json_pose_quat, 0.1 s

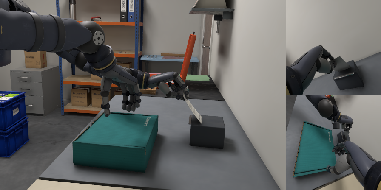R 551 -102 163, 0 0 -100, 54 84 0, 55, tips 15 12 124, 21 82 126, 4 82 125, -13 83 122, -27 84 110. L 740 105 152, 73 -6 -68, -68 -10 -73, 0, tips 16 -45 121, 17 -53 124, 6 -45 64, -10 -42 57, -22 -42 52. Base. Camera 708 -821 386, -12 96 -24, 99 13 3
{"right": {"position": [0.551, -0.102, 0.163], "rotation": [0.001, 0.283, 0.959, 0.001], "gripper": 0.055, "thumb": [0.015, 0.012, 0.124], "index": [0.021, 0.082, 0.126], "middle": [0.004, 0.082, 0.125], "ring": [-0.013, 0.083, 0.122], "little": [-0.027, 0.084, 0.110]}, "left": {"position": [0.740, 0.105, 0.152], "rotation": [0.248, -0.671, 0.624, -0.315], "gripper": 0.000, "thumb": [0.016, -0.045, 0.121], "index": [0.017, -0.053, 0.124], "middle": [0.006, -0.045, 0.064], "ring": [-0.010, -0.042, 0.057], "little": [-0.022, -0.042, 0.052]}, "base": [0.000, 0.000, 0.000]}

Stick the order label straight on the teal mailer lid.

{"right": {"position": [0.551, -0.102, 0.162], "index": [0.020, 0.082, 0.126], "middle": [0.004, 0.081, 0.125], "little": [-0.027, 0.083, 0.109]}, "left": {"position": [0.705, 0.088, 0.168], "rotation": [0.252, -0.671, 0.621, -0.318], "thumb": [0.020, -0.070, 0.106], "index": [0.025, -0.019, 0.101], "middle": [0.006, -0.045, 0.063], "ring": [-0.010, -0.042, 0.056], "little": [-0.022, -0.042, 0.051]}}
